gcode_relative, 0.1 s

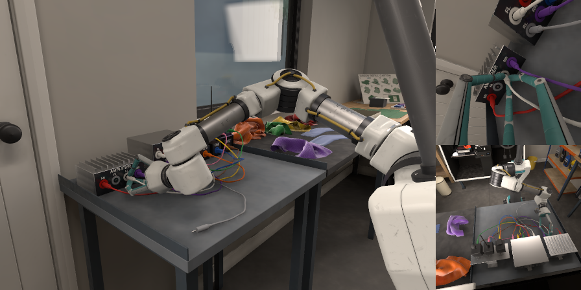R 830 73 28, 95 -5 -31, -31 1 -95, 4, tips 0 -14 196, 3 3 199, -4 5 199. Base. Camera 88 522 357, 64 -72 -26, -75 -66 0

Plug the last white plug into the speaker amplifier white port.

G91 G1 X0.4 Y0.3 Z0.0 A0.0 B0.0 C0.0 S25.7
